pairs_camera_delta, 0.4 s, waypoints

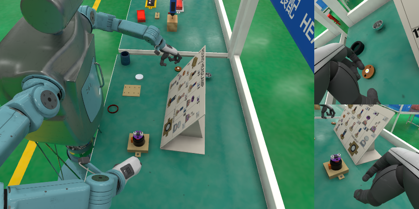R -107 207 781, -26 28 92, 85 -39 36, 12, tips 16 28 124, 15 66 125, 6 43 74. L 73 -219 1335, -2 71 70, -94 22 -25, 29, tips 16 -16 107, 16 -78 108, 6 -43 74. Base. Camera 904, 1 -67 -75

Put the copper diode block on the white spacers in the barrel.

R: position x=+0 y=+0 z=+0 grip=-1 thumb thumb_x=+0 thumb_y=+0 thumb_z=+0 index index_x=+0 index_y=+0 index_z=+0 middle middle_x=+0 middle_y=+1 middle_z=+0 | L: position x=+37 y=-21 z=+49 rotation rx=+3.8 ry=-7.9 rz=-8.8 grip=+1 thumb thumb_x=+0 thumb_y=+0 thumb_z=+0 index index_x=+0 index_y=+0 index_z=+0 middle middle_x=+0 middle_y=+0 middle_z=+0
